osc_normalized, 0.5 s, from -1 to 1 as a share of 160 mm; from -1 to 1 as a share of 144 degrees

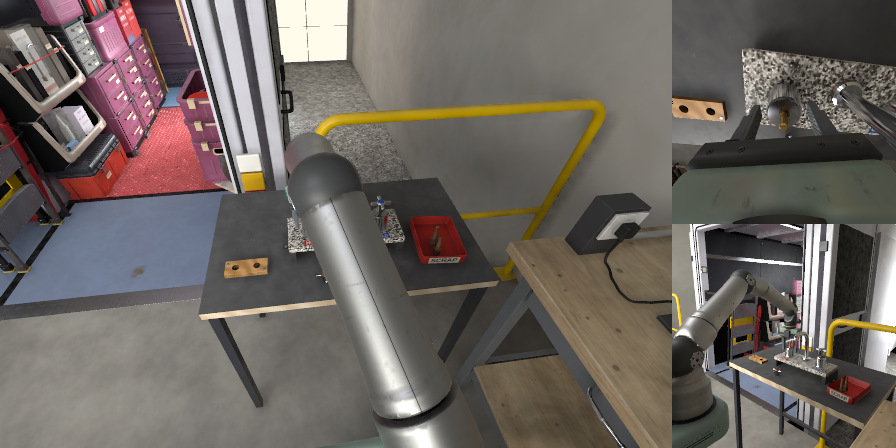R 682 114 107, 0 0 -100, 18 -98 0, 66. Base. Head -8 44. Camera 14 138 736, 71 -11 -70, -15 -99 0

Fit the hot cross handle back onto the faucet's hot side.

[-0.140, -0.027, 0.466, -0.002, 0.001, 0.248, -0.20, 0.000, 0.000, 0.000, 0.000, 0.000]
